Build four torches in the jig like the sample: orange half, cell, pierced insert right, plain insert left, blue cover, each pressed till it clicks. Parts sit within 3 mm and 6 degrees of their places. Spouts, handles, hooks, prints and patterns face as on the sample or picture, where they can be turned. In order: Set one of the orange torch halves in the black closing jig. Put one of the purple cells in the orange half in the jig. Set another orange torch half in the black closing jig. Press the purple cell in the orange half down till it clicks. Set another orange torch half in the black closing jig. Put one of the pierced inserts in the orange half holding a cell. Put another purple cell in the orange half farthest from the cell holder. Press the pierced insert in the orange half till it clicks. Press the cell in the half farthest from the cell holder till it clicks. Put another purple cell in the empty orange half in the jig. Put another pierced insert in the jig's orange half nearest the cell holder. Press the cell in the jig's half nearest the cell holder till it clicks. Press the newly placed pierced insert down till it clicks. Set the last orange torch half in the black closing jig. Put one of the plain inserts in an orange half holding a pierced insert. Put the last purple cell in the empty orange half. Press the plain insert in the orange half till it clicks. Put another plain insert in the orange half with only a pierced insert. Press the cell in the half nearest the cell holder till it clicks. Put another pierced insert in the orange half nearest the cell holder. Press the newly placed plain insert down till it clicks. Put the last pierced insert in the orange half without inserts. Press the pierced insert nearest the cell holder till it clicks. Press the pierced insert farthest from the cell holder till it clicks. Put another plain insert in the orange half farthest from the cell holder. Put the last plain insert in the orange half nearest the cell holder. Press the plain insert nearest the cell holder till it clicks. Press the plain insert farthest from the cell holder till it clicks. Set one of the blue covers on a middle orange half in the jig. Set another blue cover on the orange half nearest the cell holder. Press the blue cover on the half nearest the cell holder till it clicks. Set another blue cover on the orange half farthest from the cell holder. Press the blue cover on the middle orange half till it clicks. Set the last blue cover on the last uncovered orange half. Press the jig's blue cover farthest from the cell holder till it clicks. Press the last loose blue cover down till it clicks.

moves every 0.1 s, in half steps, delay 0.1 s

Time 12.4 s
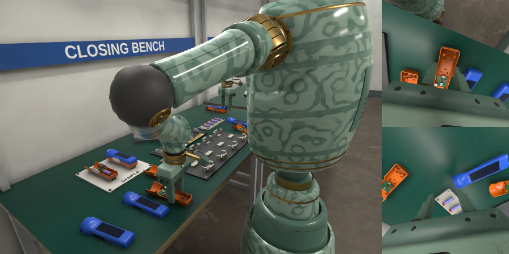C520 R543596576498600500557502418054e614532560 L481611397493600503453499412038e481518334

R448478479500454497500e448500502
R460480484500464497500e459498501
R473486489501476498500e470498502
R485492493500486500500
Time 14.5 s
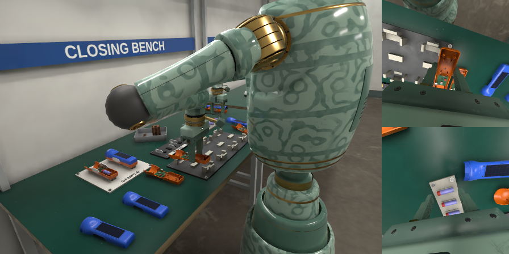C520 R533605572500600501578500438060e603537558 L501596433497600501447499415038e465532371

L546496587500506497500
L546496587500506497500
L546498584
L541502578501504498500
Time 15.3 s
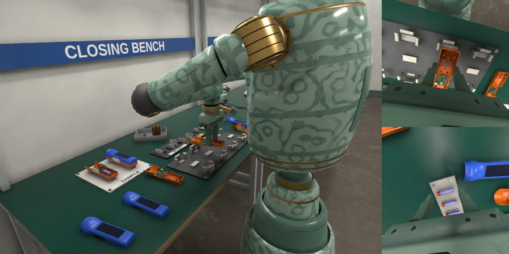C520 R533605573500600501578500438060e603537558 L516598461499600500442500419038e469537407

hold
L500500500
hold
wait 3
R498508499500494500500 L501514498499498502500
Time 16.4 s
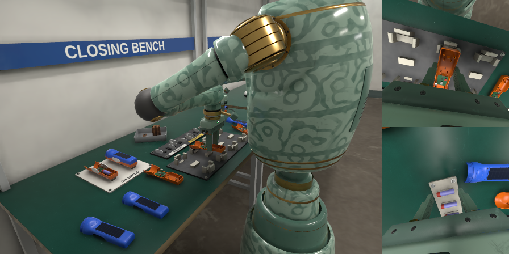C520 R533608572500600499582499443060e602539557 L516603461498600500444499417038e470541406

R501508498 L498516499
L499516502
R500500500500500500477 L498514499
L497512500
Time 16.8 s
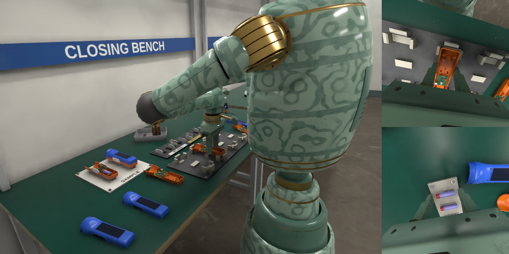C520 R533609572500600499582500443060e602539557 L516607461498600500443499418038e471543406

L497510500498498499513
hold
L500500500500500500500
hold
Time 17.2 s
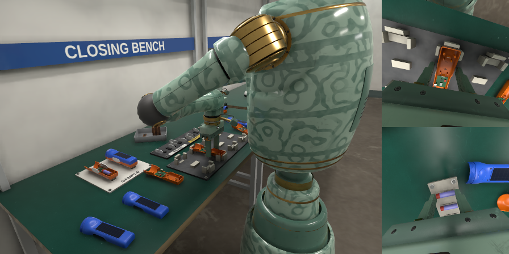C520 R532609572500600499582499443045e601539557 L515608461498600500444499417051e472543405

hold
hold
R500484500 L501484498
R501466496 L498470496500500500503
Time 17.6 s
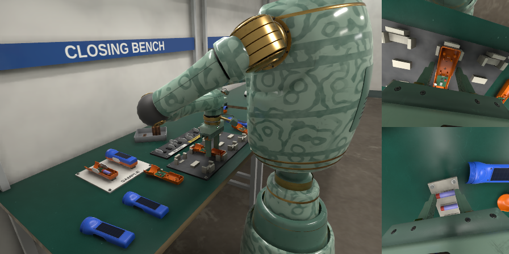C520 R532609572500600499582499443045e602539557 L515608461498600500444499417051e471543406

R499448482 L484466485
R495444461 L468472470e480482461
R492456433 L456482458500498500500e482486442
R489474407 L452490455502498501500
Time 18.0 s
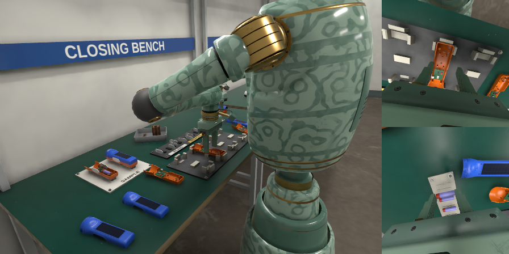C520 R532599567500600500582500442045e603535559 L511601457498600500444499417054e467539399

R487488396 L451496456
R488496392 L452500455500498503500
R488498392 L451500456
R488498392 L452500455502498501500
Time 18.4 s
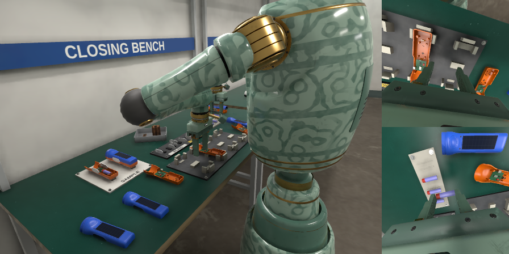C520 R529597546500600500582500442045e600537558 L501601448497600501445499417054e465536384

R487498393 L452500455
R487498393 L452500455502498501500
R487498393 L452498455
R487498393 L452498455500498503500
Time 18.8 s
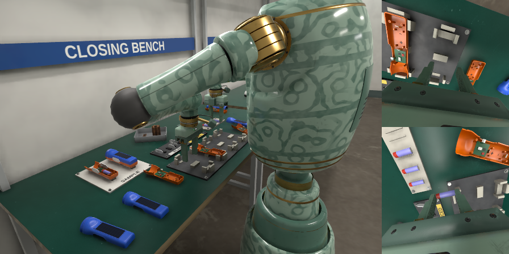C520 R526597524500600500582500442045e590541554 L490601439496600502446500416054e466532370

R487498393 L451500456
R489498395501500498500 L451502456502498501500
R489498395 L452506457
R487498393e430518453 L456510458500498500500
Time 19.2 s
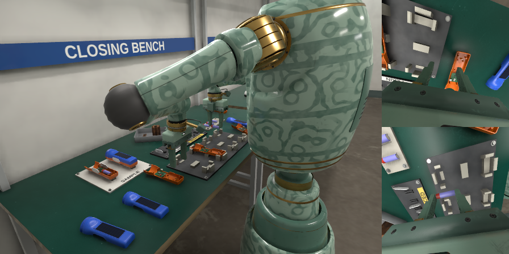C520 R524597502500600500582500442045e576544548 L480601430495600503447500415054e468528358

R487498393e432518447 L471516469
R488498392e432514441 L482518484
R489498395e433510437 L494512495
R487498396 L498504499502498501500
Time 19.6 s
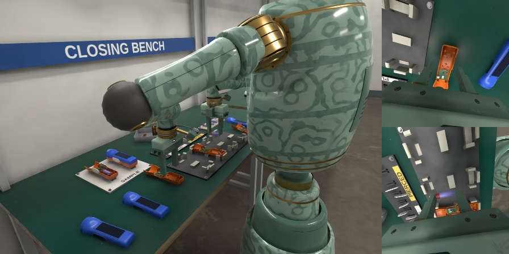C520 R521596479500600501582500442045e561547536 L474604424495600503447500415054e470527354

R490504406
R493508421497500500500
R497514449
R499516476
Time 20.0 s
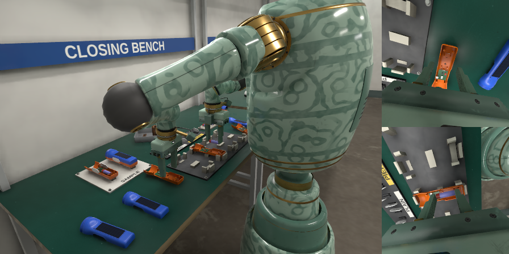C520 R518598461500600500582500442045e553548524 L474604424495600503448500415054e470527354

R499512494
hold
R500500500
hold
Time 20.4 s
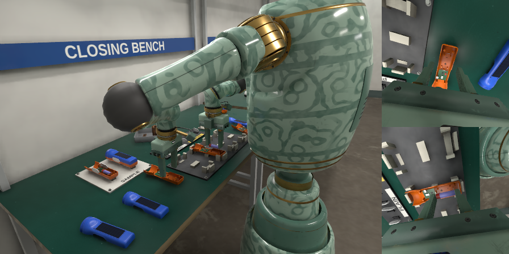C520 R518600460500600499582500442045e553549523 L474604424495600503448500415054e470527354

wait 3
R499514502 L501510498499500502500
R497528500502500501500 L503522500
R500528500 L503530500499500502500
R500516500e511516493 L500528500
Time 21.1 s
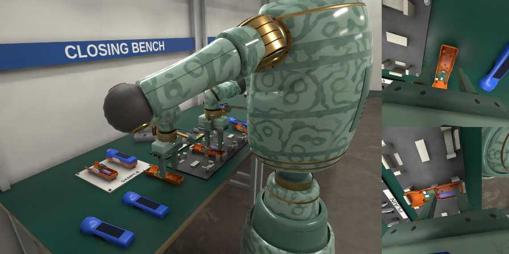C520 R518603460500600500582500442045e555552522 L474607424494600503448499415054e470529355

R500510500 L500520500
R500506500 L500510500
hold
hold
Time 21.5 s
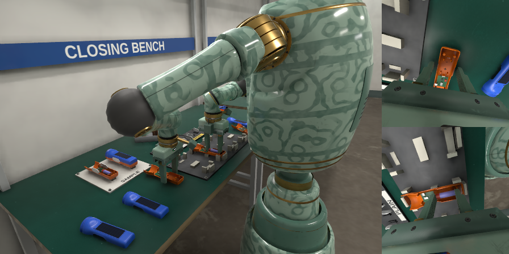C520 R518605460499600500582501442045e555553522 L474611424494600502448499415054e470530356

R502504501500500500510 L500500500500500500476
R502504501500500500505
hold
hold
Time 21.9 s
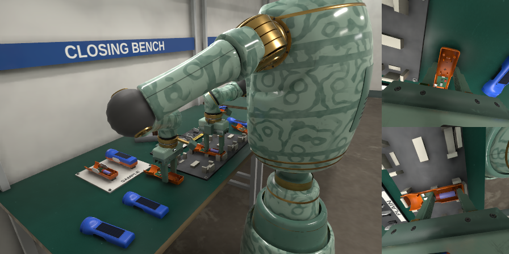C520 R518606460500600500582500442050e556554522 L474611424494600503448499415038e470530356

hold
L502498501500500500490
hold
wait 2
R501486498500498500500
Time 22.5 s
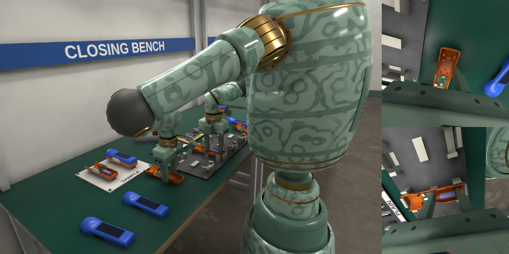C520 R518605460499600500582500442050e556553522 L474611424494600502448499415038e470530356

R502474497498496499500
R515478487
R533492478
R533504478 L501500498
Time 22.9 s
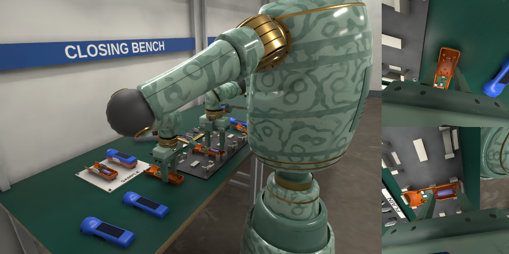C520 R521602458500600499583500444050e554552522 L474611424494600502448499415038e470530356

R524510483
R512520491500500500500
R505526497
R502528501
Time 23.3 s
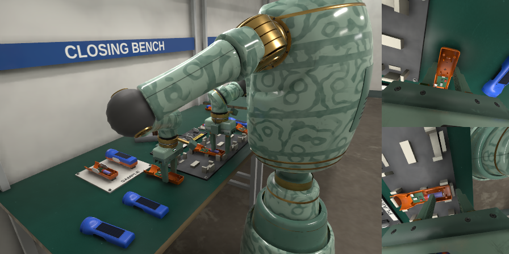C520 R524604455499600500583501444050e555554521 L474611424494600503448499415038e470530356

R502532501
R503520502
R504510501e508510499
R503498502e504504501
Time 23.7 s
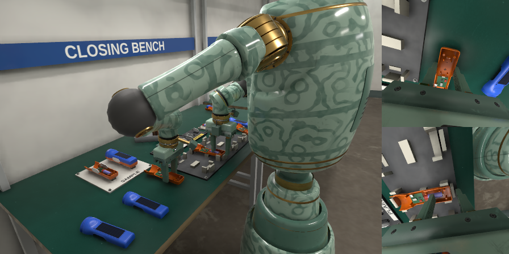C520 R524605455498600501583502444050e556554520 L474611424494600503448499415038e470530356

R504490501
R502488501
hold
hold
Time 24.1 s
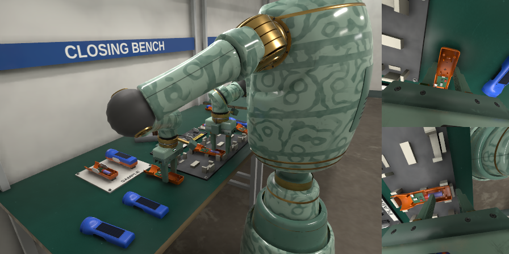C520 R524604456500600499583500444050e555554521 L474611424494600503448499415038e470530356

hold
R503486502 L500484500
R507474511500502500503 L502466501
R521474532502516501500 L509450505
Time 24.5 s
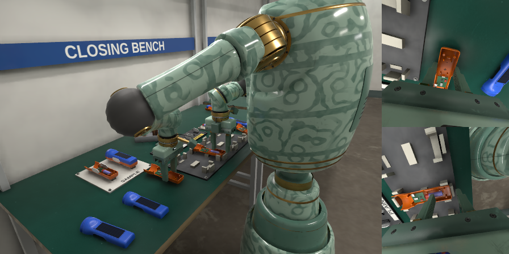C520 R524601456500600499582500443053e555552522 L474608424494600503448499415038e470529355

R538484555502536501500 L520446510498502499500
R551494578502560501500e554490573 L535452520497504498500
R558500591500576500500e575492579 L548464530498504496500
R560504595502584501500e585490579 L555476533498504496500
